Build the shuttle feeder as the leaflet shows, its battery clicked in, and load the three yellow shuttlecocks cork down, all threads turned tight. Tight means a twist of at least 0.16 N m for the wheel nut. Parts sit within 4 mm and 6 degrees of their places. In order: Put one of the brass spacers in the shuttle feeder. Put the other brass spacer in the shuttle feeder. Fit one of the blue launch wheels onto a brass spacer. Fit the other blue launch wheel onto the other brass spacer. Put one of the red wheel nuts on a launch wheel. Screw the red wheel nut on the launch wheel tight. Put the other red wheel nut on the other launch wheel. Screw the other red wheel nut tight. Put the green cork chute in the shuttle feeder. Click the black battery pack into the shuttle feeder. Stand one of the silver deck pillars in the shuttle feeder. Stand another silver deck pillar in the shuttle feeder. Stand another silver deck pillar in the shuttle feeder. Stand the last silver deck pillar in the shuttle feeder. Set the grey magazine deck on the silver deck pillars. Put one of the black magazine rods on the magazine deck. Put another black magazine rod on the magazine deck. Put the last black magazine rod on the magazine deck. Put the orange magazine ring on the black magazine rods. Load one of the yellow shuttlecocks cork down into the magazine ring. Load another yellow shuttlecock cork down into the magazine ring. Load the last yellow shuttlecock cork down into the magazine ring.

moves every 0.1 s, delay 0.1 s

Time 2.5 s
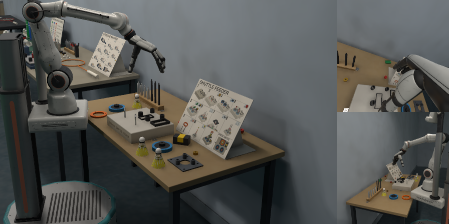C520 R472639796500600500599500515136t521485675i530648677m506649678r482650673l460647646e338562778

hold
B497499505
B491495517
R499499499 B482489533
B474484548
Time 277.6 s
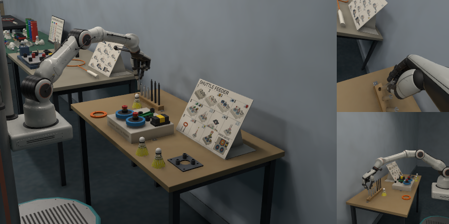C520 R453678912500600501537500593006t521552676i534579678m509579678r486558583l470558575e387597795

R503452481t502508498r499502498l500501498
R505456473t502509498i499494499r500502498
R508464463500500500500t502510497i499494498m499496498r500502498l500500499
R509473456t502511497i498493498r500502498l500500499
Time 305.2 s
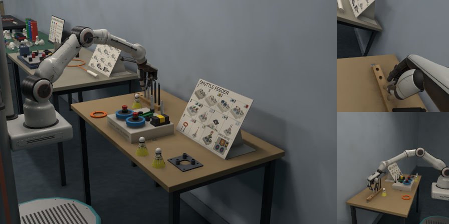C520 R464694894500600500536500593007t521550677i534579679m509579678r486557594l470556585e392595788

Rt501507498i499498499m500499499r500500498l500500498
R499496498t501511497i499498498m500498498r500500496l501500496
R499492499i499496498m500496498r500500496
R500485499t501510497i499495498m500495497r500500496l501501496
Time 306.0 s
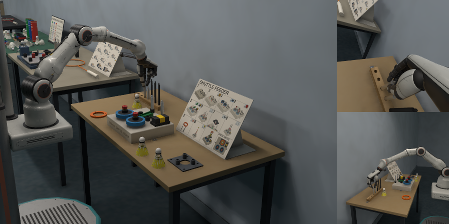C520 R464686894500600500537500593005t521552676i534578678m509579678r486557586l470557578e391592787

R497460484
R497460475r500501496l500501497
R495465466
R493472458500500501500
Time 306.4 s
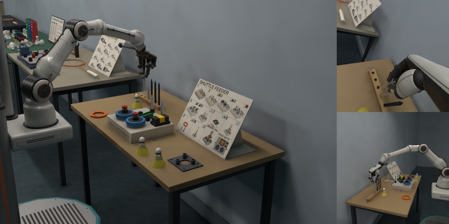C520 R463669886501600501537499593005t521552676i534578678m509579678r486558581l469558574e385581777

R492480452r499502499l500501499
R492488448500500501500
R492494447
R492497446
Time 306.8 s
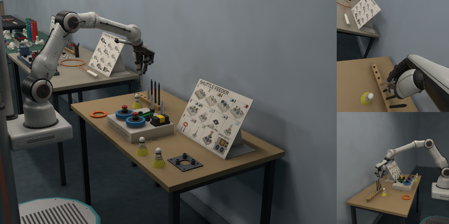C520 R460661866501600502537498593005t521552676i534578678m509579678r486560580l469559573e377570763

R492499445
R494500446499499500500
R496500446
R497500445499500501500
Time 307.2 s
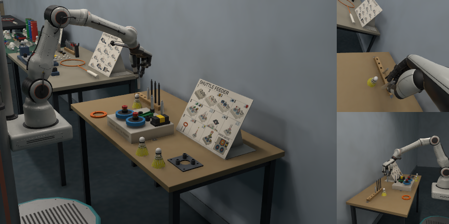C520 R457661843502600503536497593005t521552676i534578678m509579678r486560580l469559573e368563751

R499500445
R502500445
R505500446
R507501446499500501500
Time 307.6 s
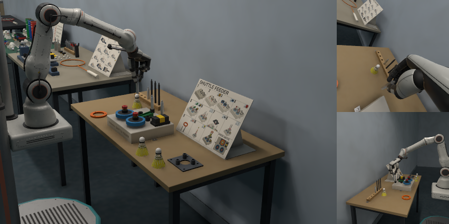C520 R458661820501600503537497593005t521552676i534578678m509579678r486560580l469559573e362561743

R510501447
R514500448
R517501448
R518503449
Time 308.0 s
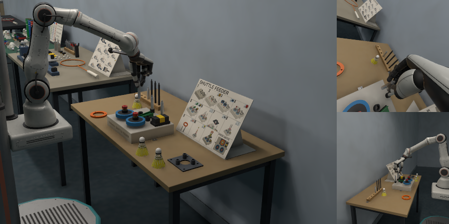C520 R463661798501600504537496593005t521552676i534578678m509579678r486560580l469559573e362561739

R519506451499499500500
R519510454
R517515459
R512519469
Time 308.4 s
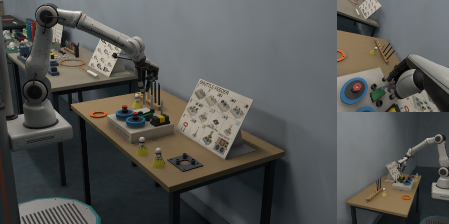C520 R471664777502600504536496593005t521552676i534578678m509579678r486560580l469559573e369562736

R507521480500501500500
R503518490
R501512496499500500500
hold
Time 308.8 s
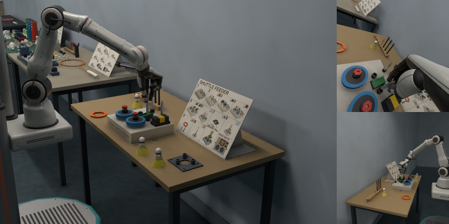C520 R474671770501600504537495593005t521552676i534578678m509579678r486560580l469559573e373564735

hold
R499499500
hold
hold
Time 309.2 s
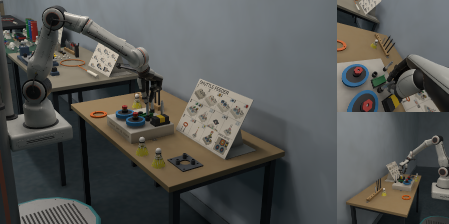C520 R474673770501600504537496593005t521552676i534578678m509579678r486560580l469559573e374564735

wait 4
R499500500
hold
hold
R499499500
hold
Rt500509497i499496499m500494497r500501499
hold
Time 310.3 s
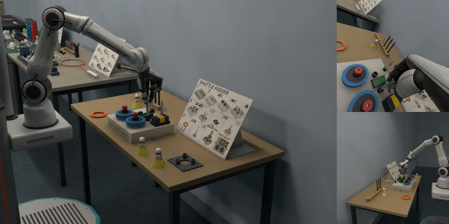C520 R474673770501600503537496593005t521552676i534578678m509579678r486560580l469559573e374564735

R499501499
R499502499
R499502498
R499502498
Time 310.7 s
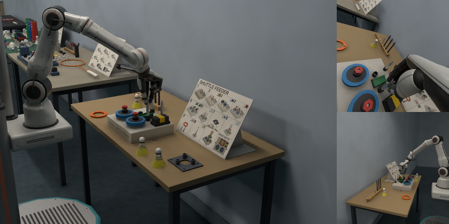C520 R474674770501600504537496593005t521552676i534578678m509579678r486561580l469559572e374564735

R499503499
R500504500
R499504500
R499503500
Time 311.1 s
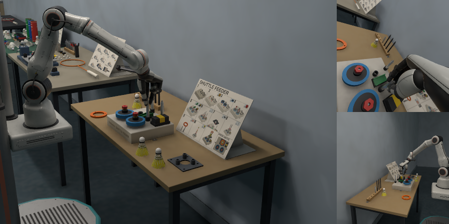C520 R474676769501600503537496593005t521552676i534578678m509579678r486561580l469559572e375564735

R499502500
hold
hold
hold
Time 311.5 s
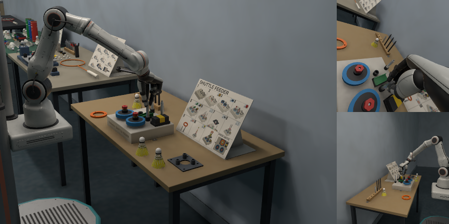C520 R474677770501600503537496593005t521552676i534578678m509579678r486561580l469559572e376564735

R499502500
R499505501499500499500
R499508501498500499500
R498508501
R498506501499500499500
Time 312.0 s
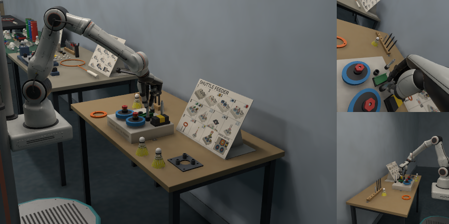C520 R474679770502600502537498593005t521552676i534578678m509579678r486561580l469559572e376565735

R499504500
hold
hold
hold
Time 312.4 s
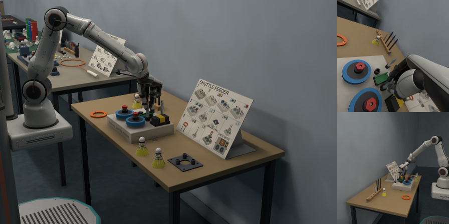C520 R474681770503600501537498593005t521552676i534578678m509579678r486561580l469559572e376565735

R499500500t500504499i499498500m500497499
R499499500t500499500i500499500m500499500
Ri500501500m500501500
Rt500499500i500502500m500502500
Rt500499500i500503500m500503500
Rt500497500i500503500m500503500
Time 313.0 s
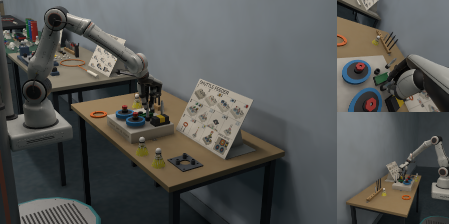C520 R474681770503600501537498593008t521550677i534580679m509580678r486561580l469559572e376565735

Rt500492500i500511500m500510500r500500504l501498503
Ri500509500m500508500r500499506l500498504
Rt500496500r500495507l501497508
Rt500499500i499501500r500497508l500499505
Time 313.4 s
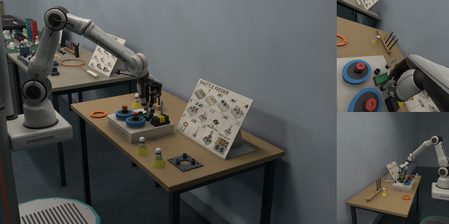C520 R474681770503600501537498593026t521543677i534590678m509590678r486560584l469557576e376565735

R499495500r500501505
R499489500t500499500i500501500m500501500r500501505l501500502
R499480501l501500502
R498474504l501500502
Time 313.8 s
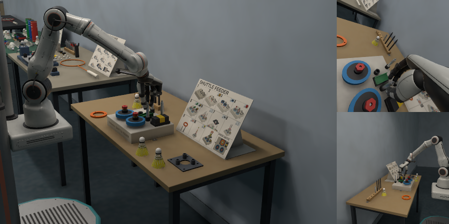C520 R474678770503600501537498593027t521543677i534591678m509591678r486558592l469556581e374564735

R494471512500500501500r500499502l500500502
R490473522
R486479533l500499502
R483485542l501499501
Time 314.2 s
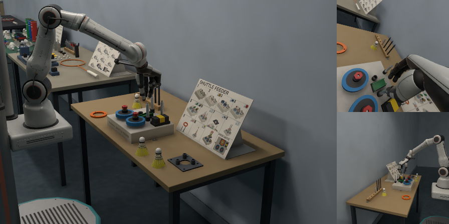C520 R471666777502600501537498593028t521542676i534591678m509591678r486557594l469556583e367562737

R481492547
R482496548
R484498549
R487499550
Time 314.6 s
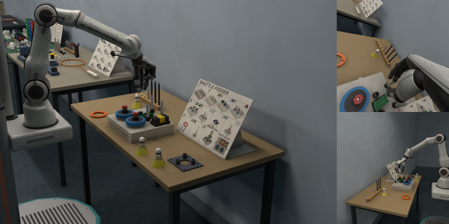C520 R463663798502600500537499593028t521542676i534591678m509591678r486557594l470555584e362561740

R490499551501500500500
R494499551
R497500552501500500500
R500500553
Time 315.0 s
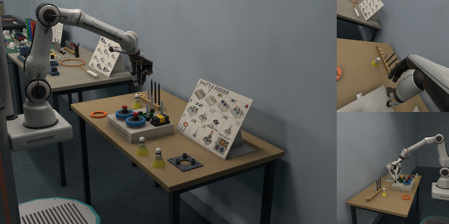C520 R460663820501600499537500593028t521542676i534591678m509591678r486557594l470555584e366562746

R503499552
R506499552502500500500
R508499551
R509500551
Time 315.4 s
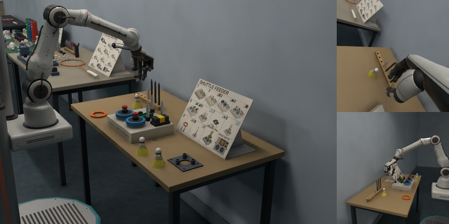C520 R461663843500600499537501593028t521542676i534591678m509591678r486557594l470555584e374567756

R510501551
R511504551
R511509549
R510515546501500499500
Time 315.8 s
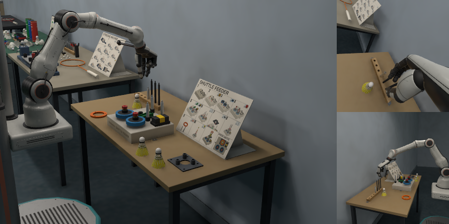C520 R465665865500600499537501593028t521542676i534591678m509591678r486557594l470555584e384575769

R509524540
R508533533
R506539522
R504539513
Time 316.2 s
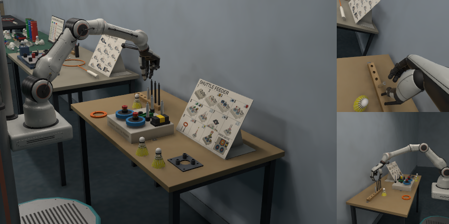C520 R468676882499600498536502593028t521542676i534591678m509591678r486557594l470555584e391587780

R502535505
R502530500
R501522498
R501514498501500500500
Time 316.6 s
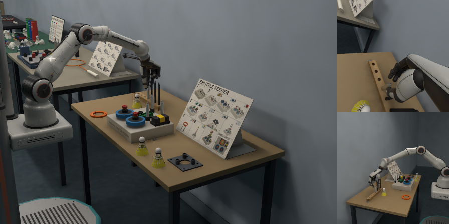C520 R469691885500600499536501593028t521542676i534591678m509591678r486557594l470555584e393591783

R501506498
hold
hold
hold
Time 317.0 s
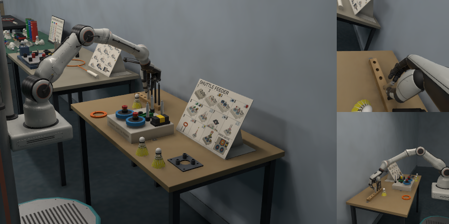C520 R469694885500600500536500593028t521542676i534591678m509591678r486557594l470555584e394592784

hold
hold
R499499499
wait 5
R500498498
hold
hold
hold
R500500498t500505500i500493500m500494500
R500501498
